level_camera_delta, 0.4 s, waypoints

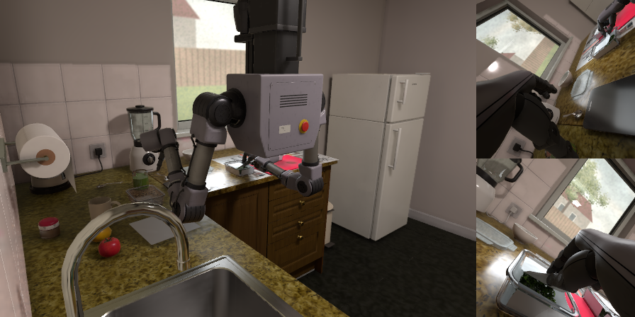R 37 500 1696, -37 75 56, -41 -67 63, 0, tips 15 39 125, 21 51 126, 5 49 126, -11 40 62, -27 38 57. L -331 386 1355, -21 85 48, -27 42 -87, 96, tips 15 12 123, 26 -105 124, 5 -106 125, -16 -106 122, -40 -102 103. Base. Camera 570, 0 27 96, 100 0 0

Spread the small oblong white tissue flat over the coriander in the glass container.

R500500500500500500502t500497499i501509501m500509500r500500502l500500502 L500500500t500500500i500500500m500500500 B500500500
